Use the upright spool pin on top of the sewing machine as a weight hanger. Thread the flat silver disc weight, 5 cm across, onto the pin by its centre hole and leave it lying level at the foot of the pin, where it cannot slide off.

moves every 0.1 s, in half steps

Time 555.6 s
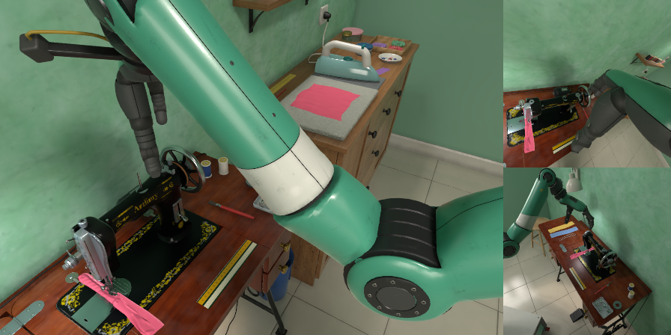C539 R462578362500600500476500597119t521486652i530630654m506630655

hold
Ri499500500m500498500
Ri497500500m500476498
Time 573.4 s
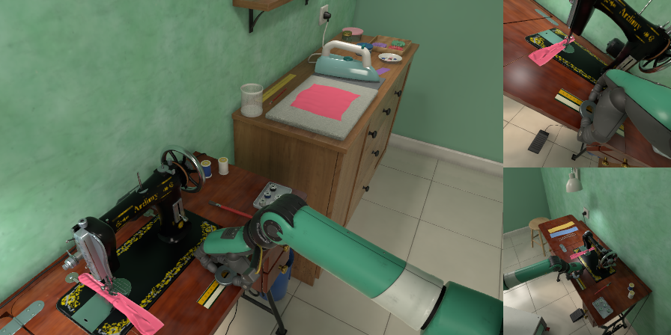C539 R486671365500600500414500551024t524526634i525588634m509554582

R499472502
R498464499
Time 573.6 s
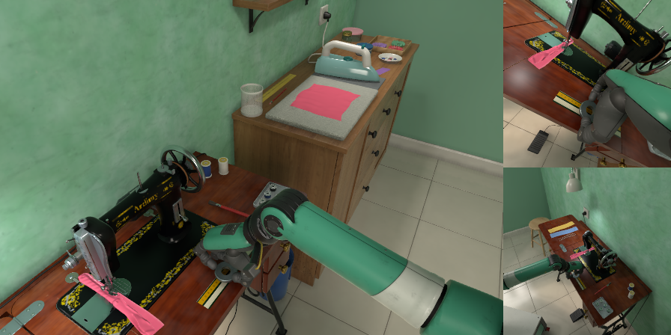C539 R486668366500600500414500551024t524526634i525588634m509554580

R498454499t501509497i501492498m500502499
R500450500
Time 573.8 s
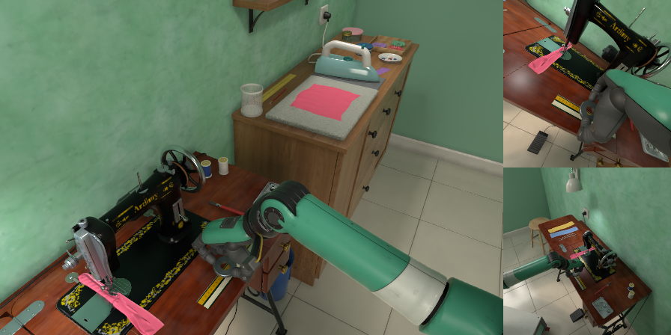C539 R486663365500600501414499551025t524526634i525588634m509555579

R500454500
R500472500
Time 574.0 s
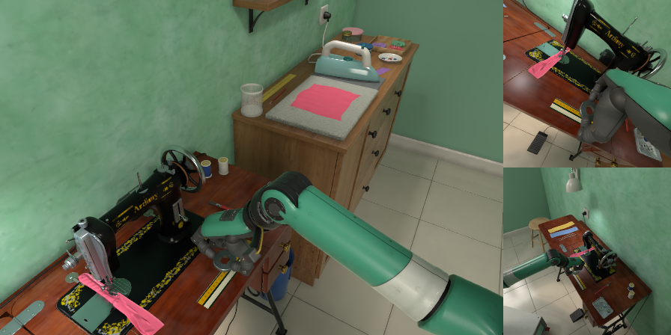C539 R486658365500600501414499551025t524526634i525588634m509556579

hold
hold
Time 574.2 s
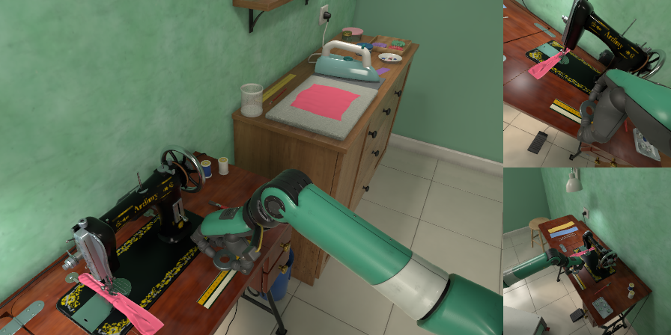C539 R486658365500600500414500551025t524526634i525588634m509556579

R499496502
R498482504
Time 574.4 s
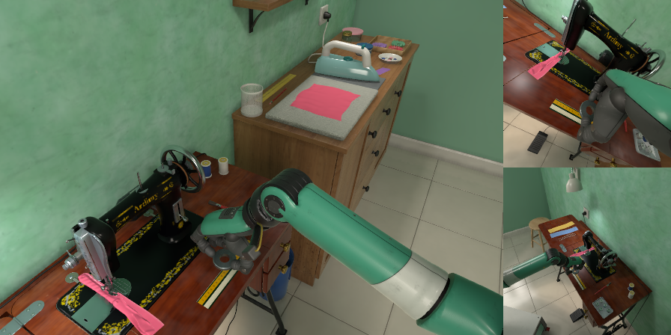C539 R486658366500600500414500551025t524526634i525588634m509556579

R496464503499500497500
R493448501497500496500
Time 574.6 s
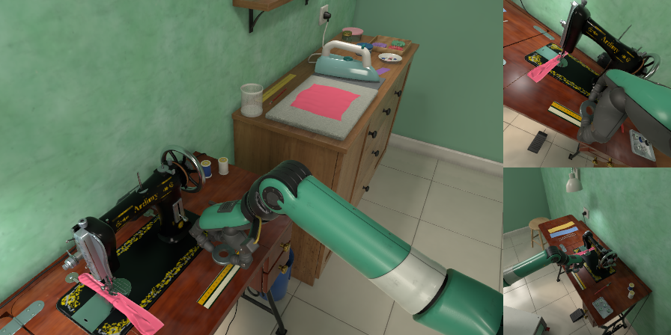C539 R485653366501600500414501551025t524526634i525588634m509556579

R490436501497500496500
R486420504
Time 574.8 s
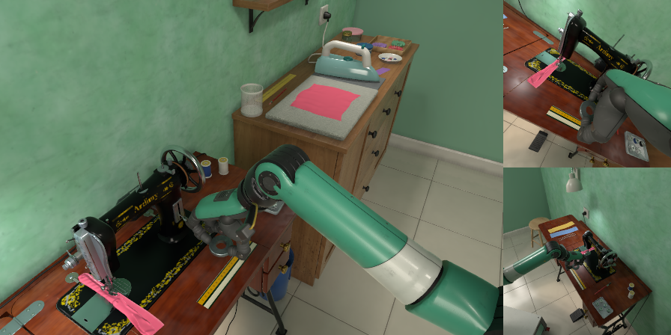C539 R484645366502600499414502552025t524526634i525588634m509556579

R481408506497500496500
R476402507
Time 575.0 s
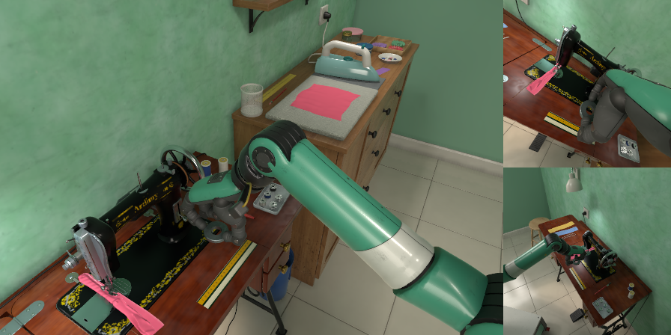C539 R482635367503600499414503552025t524526634i525588634m509556579

R467400510497500496500
R459402512497500496500
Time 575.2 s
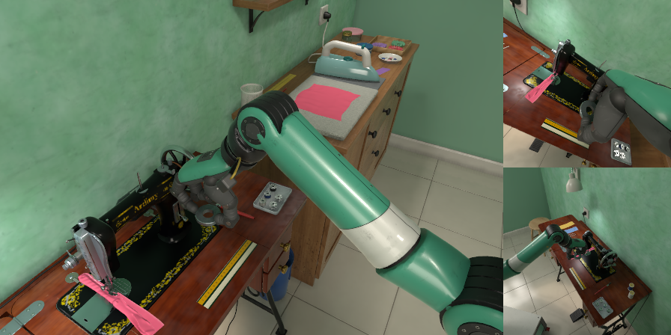C539 R478624368504600498414504552025t524526634i525588634m509556579

R449408518497498496500
R437418525497500496500
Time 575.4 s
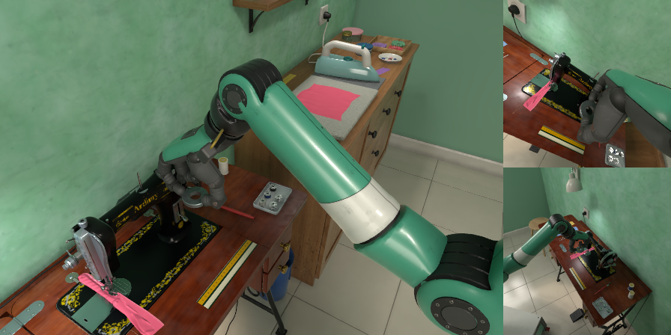C539 R472614370505600497414506551025t524526634i525588634m509556579

R427430534497500496500
R419448541497500496500
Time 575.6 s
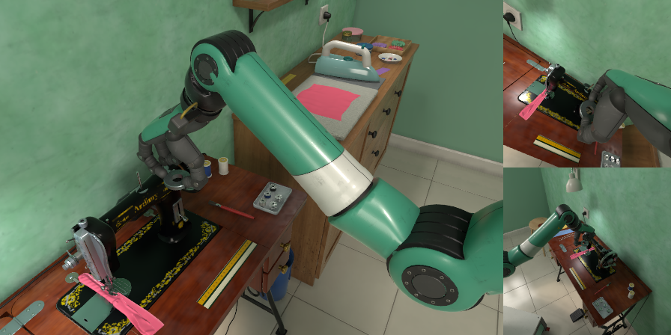C539 R463607374507600496414508551025t524526634i525588634m509556579

R415464545499500497500
R418484542499500497500
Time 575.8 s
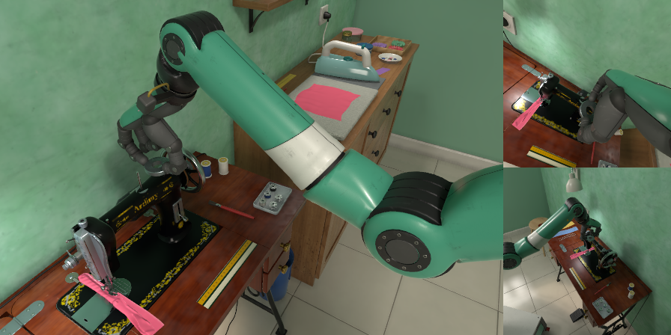C539 R454604379509599495415510551025t524526634i525588634m509556579

R430500537
R445514530500500500500
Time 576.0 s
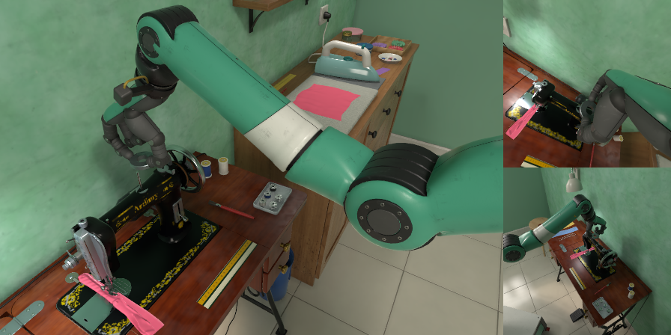C539 R447604382511599494415512551025t524526634i525588635m509556579

R460524524500500500500
R476526515
